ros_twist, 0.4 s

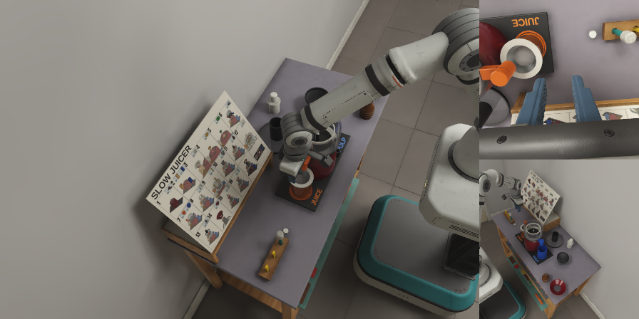R 530 292 265, 0 -1 -100, 4 100 -1, 28. Camera 349 774 1177, 33 -43 -84, -89 -45 -12

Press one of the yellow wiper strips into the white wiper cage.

twist: {linear: {x: 0.001, y: 0.216, z: -0.092}, angular: {x: 0.00, y: 0.00, z: 0.00}}
gripper: {position: 0.028}
